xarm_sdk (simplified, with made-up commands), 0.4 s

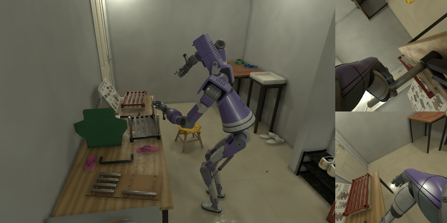R 476 -238 423, 74 26 -62, 4 -93 -35, 96, tips 15 -12 123, 21 106 124, 4 106 125, -13 107 122. L 661 -84 141, 100 -1 1, 0 100 5, 13, tips 14 -33 124, 21 -60 125, 7 -60 125, -13 -60 121. Base. Camera -183 1547 955, 35 -83 -43, -92 -39 -1
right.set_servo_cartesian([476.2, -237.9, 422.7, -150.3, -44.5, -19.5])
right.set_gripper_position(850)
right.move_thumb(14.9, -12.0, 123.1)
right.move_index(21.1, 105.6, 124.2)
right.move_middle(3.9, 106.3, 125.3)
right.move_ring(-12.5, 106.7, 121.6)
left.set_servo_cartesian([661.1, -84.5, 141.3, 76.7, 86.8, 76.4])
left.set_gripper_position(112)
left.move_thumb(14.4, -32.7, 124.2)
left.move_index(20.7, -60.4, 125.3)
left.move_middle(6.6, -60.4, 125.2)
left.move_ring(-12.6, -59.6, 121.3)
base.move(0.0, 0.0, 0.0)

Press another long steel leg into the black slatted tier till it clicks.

right.set_servo_cartesian([477.2, -238.0, 422.2, -150.3, -44.5, -19.5])
left.set_servo_cartesian([661.0, -83.1, 121.6, 88.3, 86.8, 88.3])
left.set_gripper_position(0)
left.move_thumb(23.6, -86.9, 85.7)
left.move_index(19.0, -26.2, 106.3)
left.move_middle(4.9, -41.9, 116.2)
left.move_ring(-11.6, -50.0, 117.6)
base.move(0.1, 0.2, 0.0)
